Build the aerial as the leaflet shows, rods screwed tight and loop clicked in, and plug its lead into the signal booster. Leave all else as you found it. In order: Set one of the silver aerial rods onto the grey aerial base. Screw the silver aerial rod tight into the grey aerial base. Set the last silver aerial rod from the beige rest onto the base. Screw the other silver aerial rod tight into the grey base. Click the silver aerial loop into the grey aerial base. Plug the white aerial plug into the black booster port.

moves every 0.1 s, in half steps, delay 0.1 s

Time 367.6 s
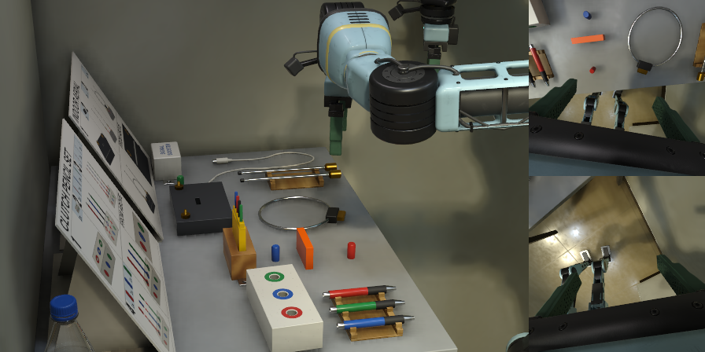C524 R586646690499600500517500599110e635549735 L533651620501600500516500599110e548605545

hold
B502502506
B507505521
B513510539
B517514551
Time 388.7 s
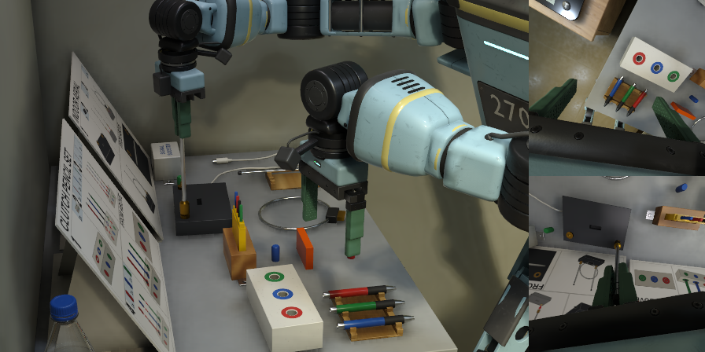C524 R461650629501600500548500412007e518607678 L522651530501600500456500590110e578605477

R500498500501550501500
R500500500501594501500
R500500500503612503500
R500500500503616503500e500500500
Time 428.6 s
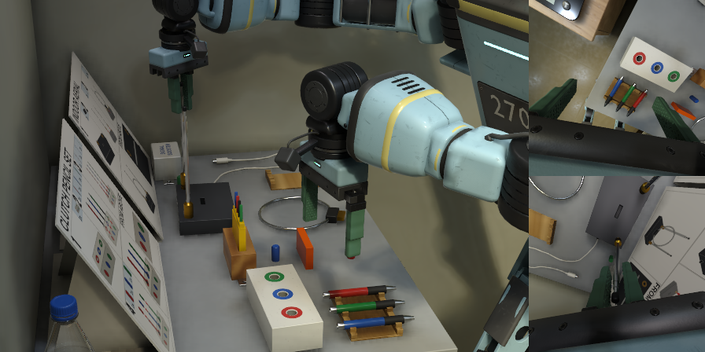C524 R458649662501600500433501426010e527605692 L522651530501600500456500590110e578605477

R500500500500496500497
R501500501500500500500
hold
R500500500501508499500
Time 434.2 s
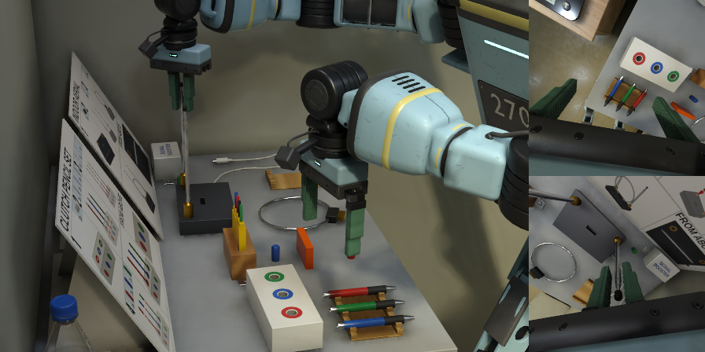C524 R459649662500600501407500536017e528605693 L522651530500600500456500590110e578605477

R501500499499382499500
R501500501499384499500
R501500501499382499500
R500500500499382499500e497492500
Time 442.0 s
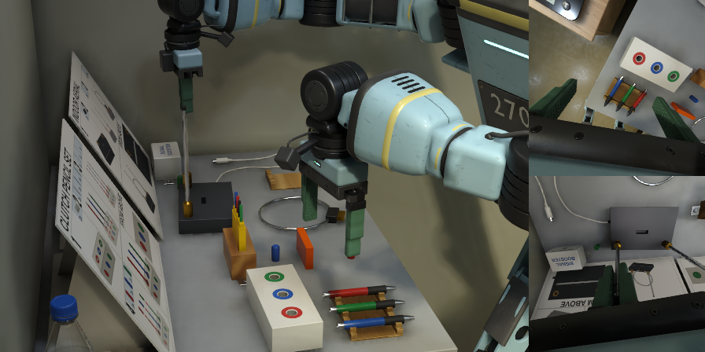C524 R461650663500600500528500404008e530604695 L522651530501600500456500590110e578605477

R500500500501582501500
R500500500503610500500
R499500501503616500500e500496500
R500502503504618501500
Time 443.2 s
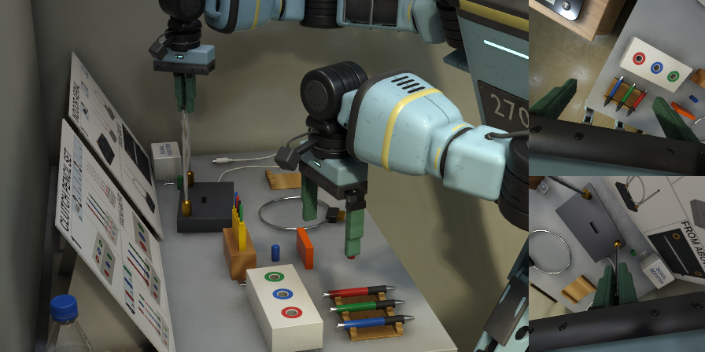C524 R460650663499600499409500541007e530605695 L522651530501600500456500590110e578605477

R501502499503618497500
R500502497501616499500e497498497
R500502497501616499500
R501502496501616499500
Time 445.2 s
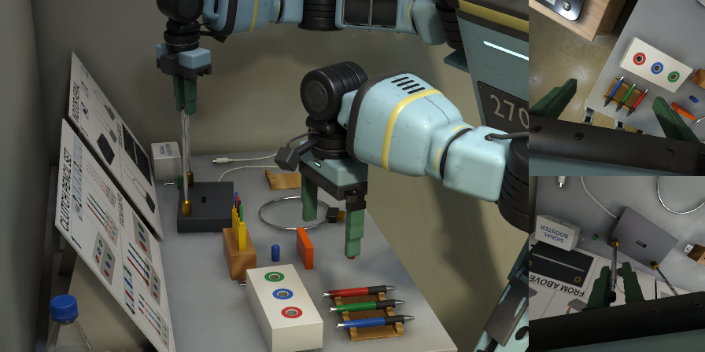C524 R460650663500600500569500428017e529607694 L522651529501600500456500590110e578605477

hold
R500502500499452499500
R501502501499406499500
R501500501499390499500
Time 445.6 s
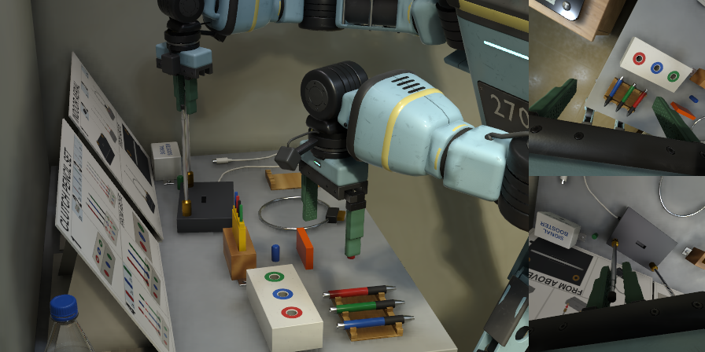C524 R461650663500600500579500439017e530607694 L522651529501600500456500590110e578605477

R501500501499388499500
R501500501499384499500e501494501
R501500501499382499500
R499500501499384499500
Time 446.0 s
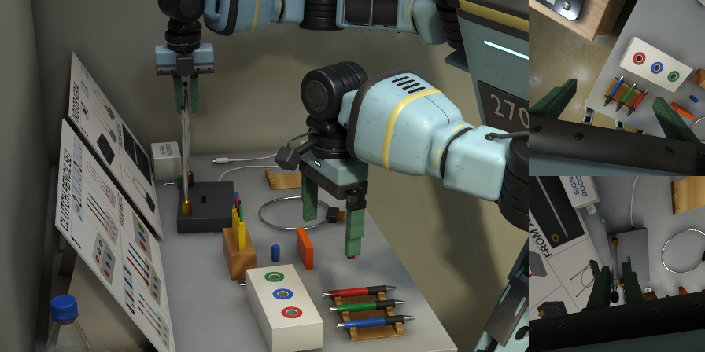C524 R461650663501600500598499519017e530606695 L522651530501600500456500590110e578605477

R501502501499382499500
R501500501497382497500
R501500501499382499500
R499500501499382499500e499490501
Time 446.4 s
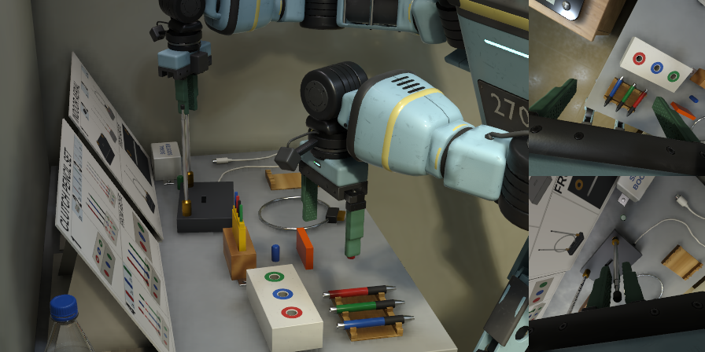C524 R461650664501600500547499588017e530606695 L522651530501600500456500590110e578605477

R500500503499382499500
R500500503499382499500
R501500501499382499500
R501500501499384499500
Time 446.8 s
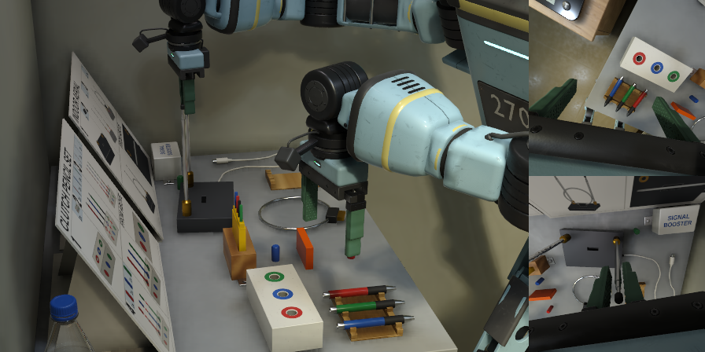C524 R461650664500600500461500592017e530605695 L522651530501600500456500590110e578605477

R501500501499382499500
R501500501499384499500
R501502501499386499500
R501502501499388499500
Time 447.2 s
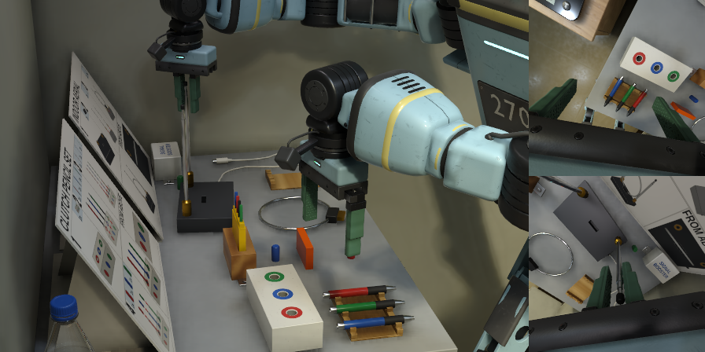C524 R461650664500600500404500528017e531605696 L522651530501600500456500590110e578605477

R500500500499388499500e501492501
R500500500499386499500
R501500501499386499500
R501502501499388499500
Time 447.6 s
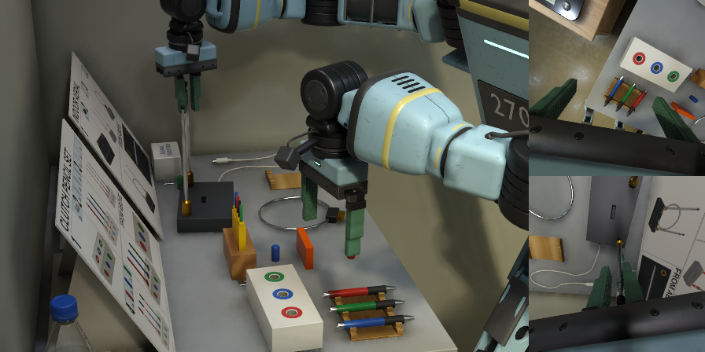C524 R462650665500600500416500446017e531604696 L522651529500600500456500590110e578605477

R501500501499388499500
R501500501499388499500
R501500501499388499500
R500500500499404499490
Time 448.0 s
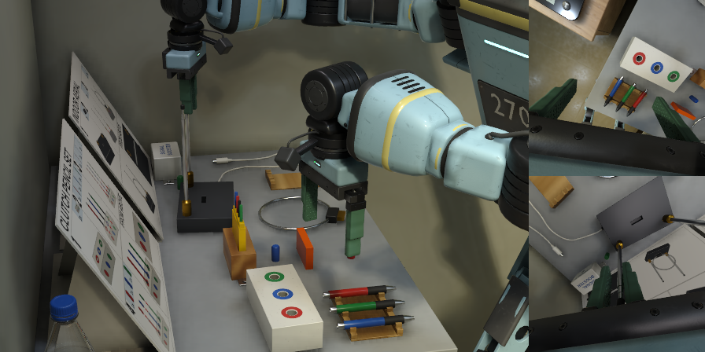C524 R462651665500600500484500401017e531605696 L522651530501600500456500590110e578605477

R500500500499448499500
hold
hold
R500500500501518501500
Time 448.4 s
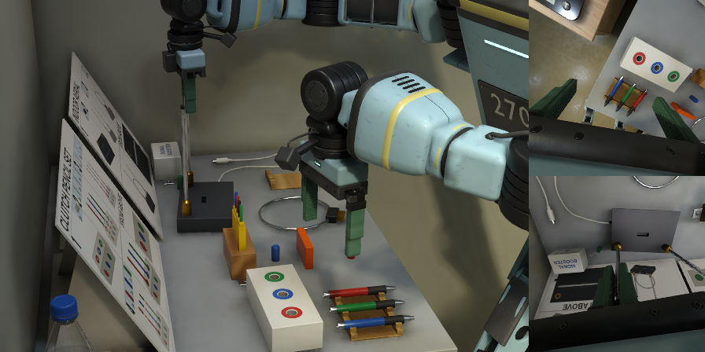C524 R462651665501600500528500404008e531605696 L522651530501600500456500590110e578605477

R500500500501564501497e503496503
R499500501501602501500
R500500503503616503500
R499500504504618501500
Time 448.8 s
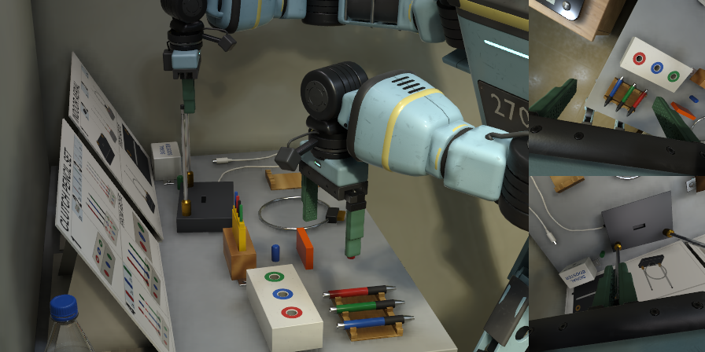C524 R462651664501600499487499401007e531604696 L522651529501600500456500590110e578605477

R500500506504618501500
R500500506504618501500e503496503
R500500506506618500500
R501500504506618500500
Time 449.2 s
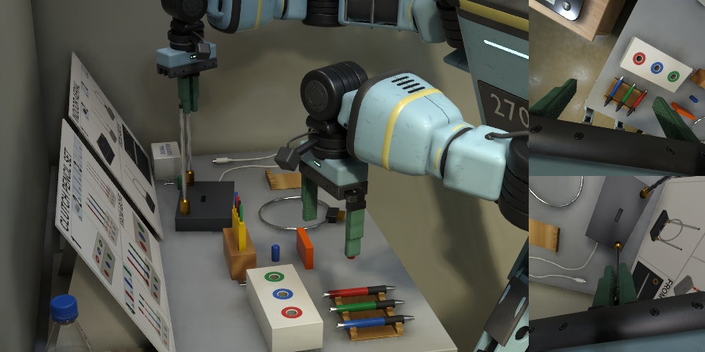C524 R462651664500600499415499447007e531605697 L522651529501600500456500590110e578605477

R501500504506618500500
R503500503504616499500
R501500501504616499500
R501500499503618500500e499498499
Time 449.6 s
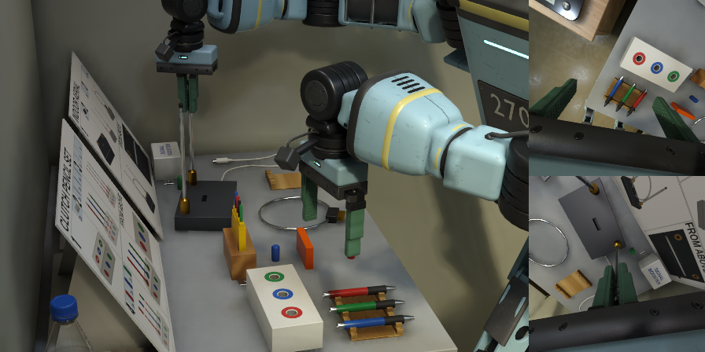C524 R462651665499600500405499533007e531605697 L522651530501600500456500590110e578605477

R501500499503618500500
R503502497503616500500
R501502496503616500500
R500504494500616500500
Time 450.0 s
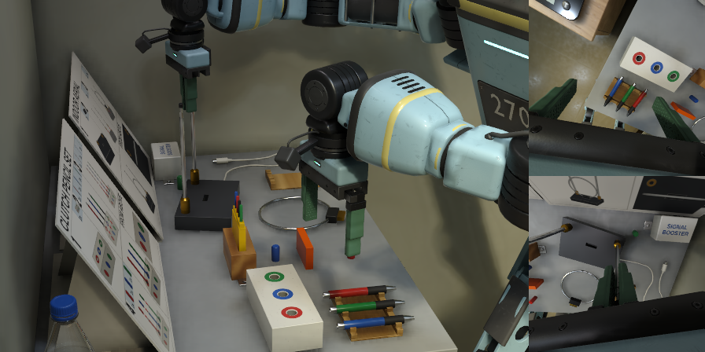C524 R462650666500600501466499594007e531605696 L522651530501600500456500590110e578605477

R501504493500616500500e499498499
R503506491500616500500
R501506490500616500500
R501508490500616500500
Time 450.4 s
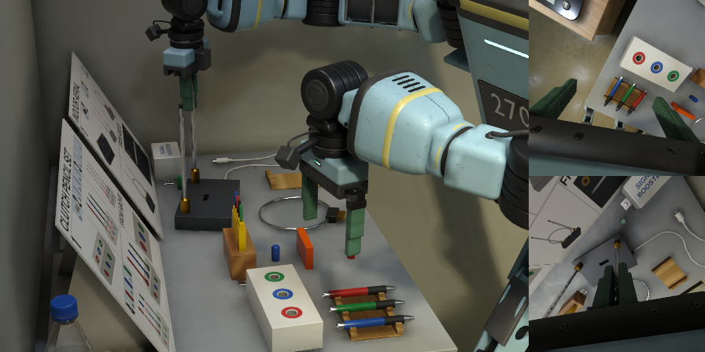C524 R462650666500600501551499586007e531605696 L522651530500600500456500590110e578605477

R498510490500616500500
R497510489499616501500
R498510487499616501500e500500500
R500512489500616500500e499498499
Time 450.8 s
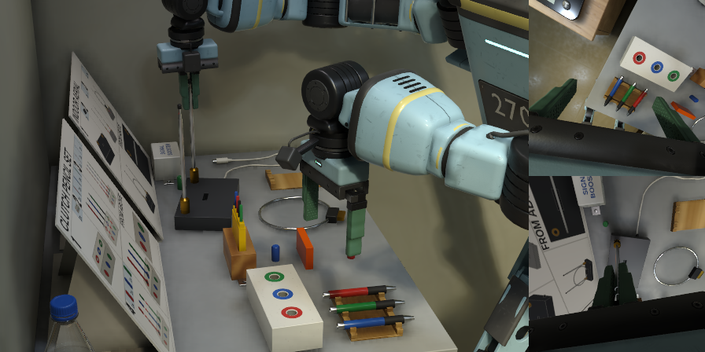C524 R462649667500600501599500515007e531606696 L523651530500600500456500590110e578605477

R498512487500616500500
R497512489500600500500
R498512490499562499500
R500512489499526499510
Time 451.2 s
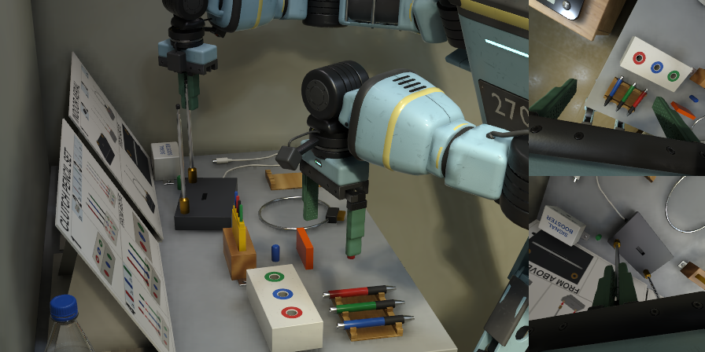C524 R462649666500600501577501437007e531605696 L523651530500600500456500590110e578605477

R500510489
hold
hold
hold
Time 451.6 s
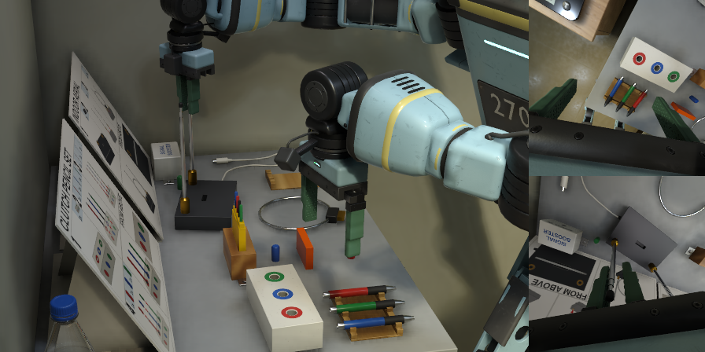C524 R462651665500600501569500428018e531606696 L522651529501600500456500590110e578605477

hold
hold
R501500499499450499500
R503500497497400497500
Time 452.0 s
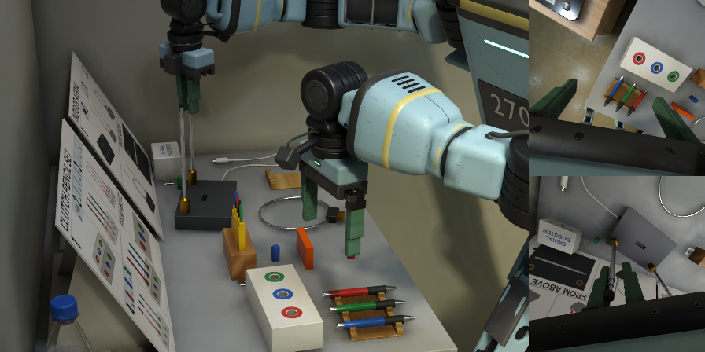C524 R462651665500600500573500431017e531606696 L522651530501600500456500590110e578605477

R503500497497384497500
R503500500499382499500
R503500500497382500500e501492504
R501500499499382499500
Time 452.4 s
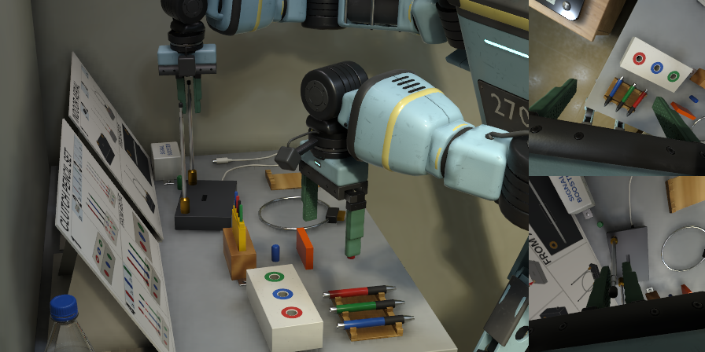C524 R463651665501600501599499512017e531606696 L522651529501600500456500590110e578605477

R501500499499384499500
R501500499497382497500
R503500500499382499500
R501500499499382499500
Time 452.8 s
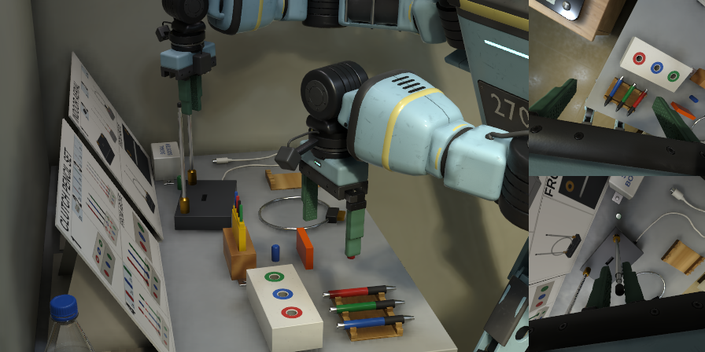C524 R463651665501600501553499584017e531606696 L522651530501600500456500590110e578605477

R501500499499382499500
R500500497499382499500e497492500
R501500499499382499500
R501500499499382499500
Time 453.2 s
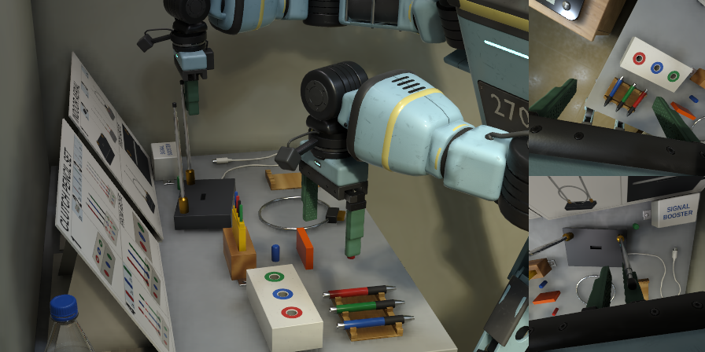C524 R463651664500600501468499595017e532605697 L522651530501600500456500590110e578605477

R501500499499382499500
R501500499499382499500
R501500499499382499500
R501500499500382497500
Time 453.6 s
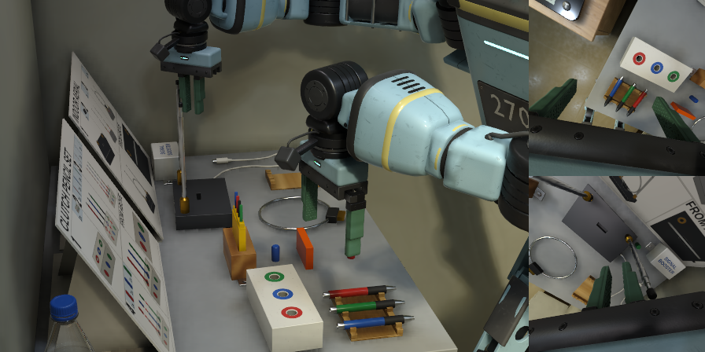C524 R464651664500600501406499534017e532605697 L522651529501600500456500590110e578605477

R501500499500382497500
R501500499499382499500e503492503
R504500499499382499500
R503500500499382499500
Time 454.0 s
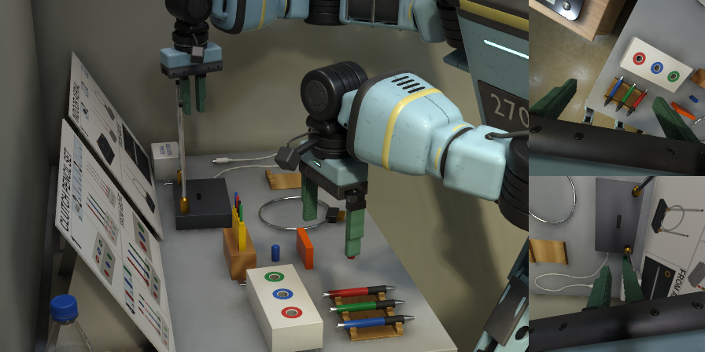C524 R464650664499600501414500449017e532604697 L522651529500600500456500590110e578605477

R503502500497382497500
R501500499497382497500
R501500499499382499500
R503500497499390499490
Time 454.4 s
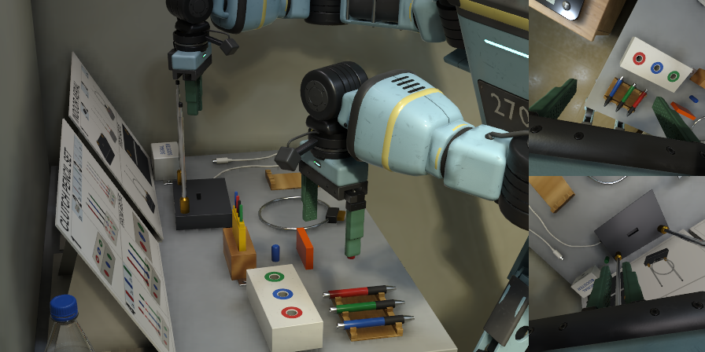C524 R465651663500600500486500401017e533604698 L522651530501600500456500590110e578605477

R501498499499432499500
R500500500500476500500
hold
R500500500500508500500
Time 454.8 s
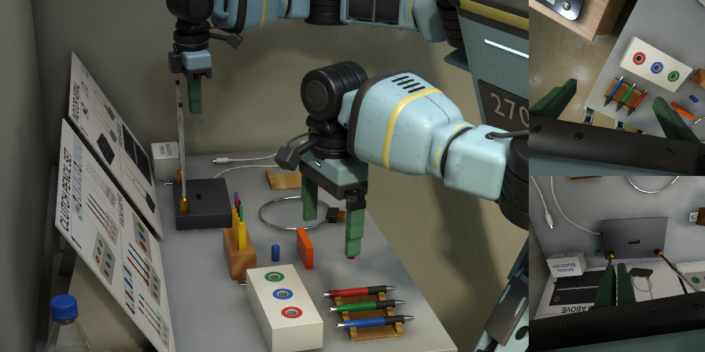C524 R465650663500600500528500404004e532604698 L522651530501600500456500590110e578605477

R500500500500548500500
R500500500501590501500e503496503
R500502500501610501500
R500500500501614501500
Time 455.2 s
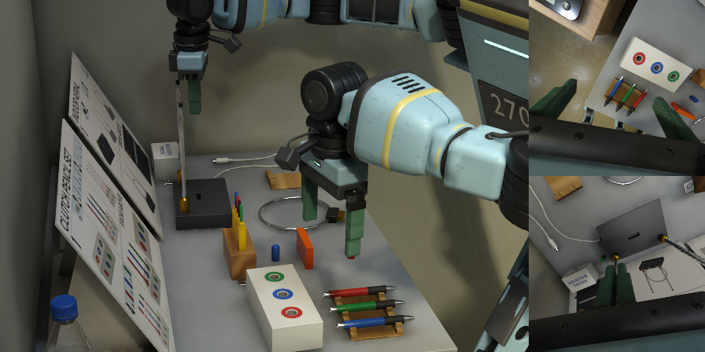C524 R465651663500600500483500402004e533604698 L522651530501600500456500590110e578605477

R500500500501614501500
R500500500503614503500
R500500500503614503500e501498501
R500500500501614501500
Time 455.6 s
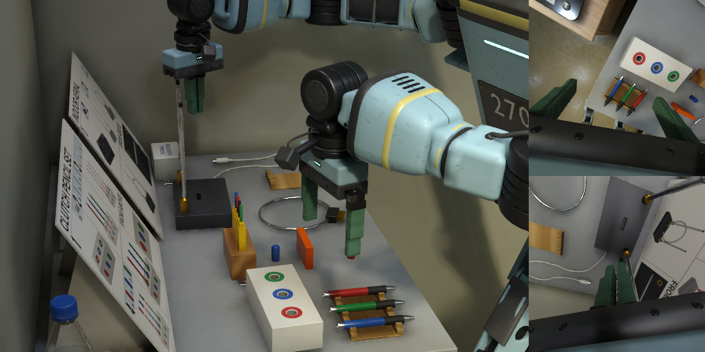C524 R465651663499600501414500449004e533605698 L522651530501600500456500590110e578605477

R500500500501614501500
R500500500501614501500
R500500500501614501500
R500502500501614501500e500498500
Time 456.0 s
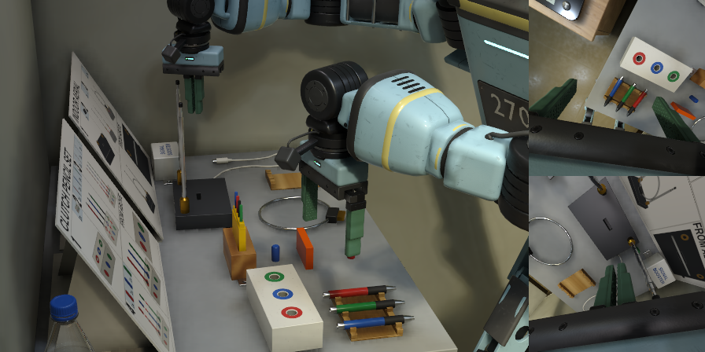C524 R465651663500600501405499532004e533605698 L522651530501600500456500590110e578605477

R500500500501612501500
R500500500501606501500
R500500500500574500500
R500500500500536500521
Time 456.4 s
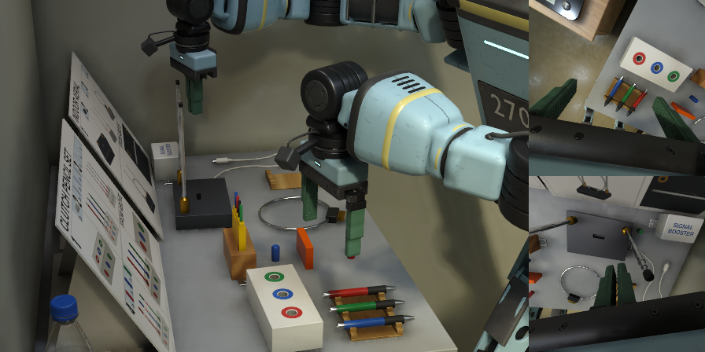C524 R465651663500600501457499590004e532605698 L522651530501600500456500590110e578605477

hold
R501500499500502500500
hold
hold
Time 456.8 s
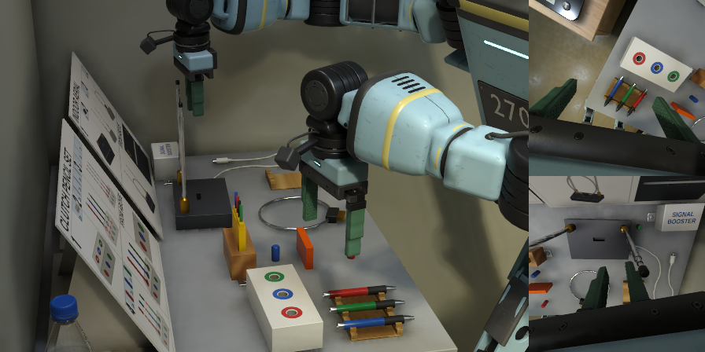C524 R465651663500600501466499594025e532605697 L522651530501600500456500590110e578605477

hold
R492500517499500501505
R485500530
R479500527
R473498516
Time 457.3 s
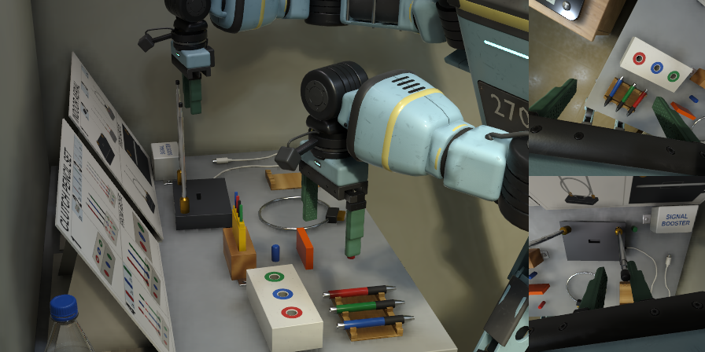C524 R463651667500600500466500594030e533605698 L522651530501600500456500590110e578605477

R467496502
R466496492
R479496490
hold
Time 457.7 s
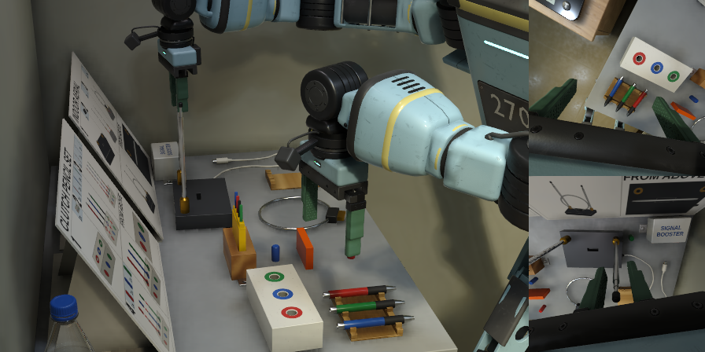C524 R456650667500600500466500594030e528606693 L522651529501600500456500590110e578605477

hold
hold
R499502501499454499490e501492501
R499502501499408499500
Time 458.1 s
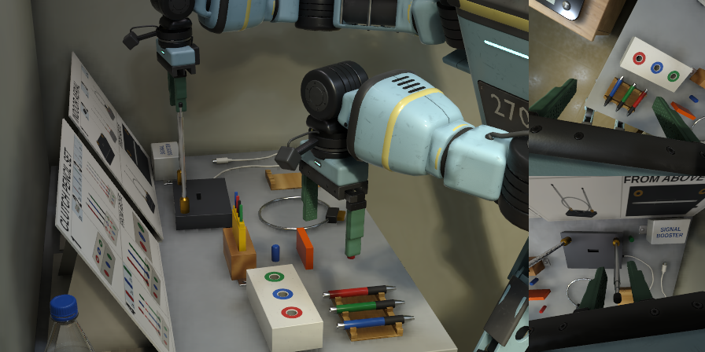C524 R456650667500600500462500592029e528606692 L522651530501600500456500590110e578605477

R500498500499392499500
R503500500499392499500
R501500501499390499500
R499500501499390499500
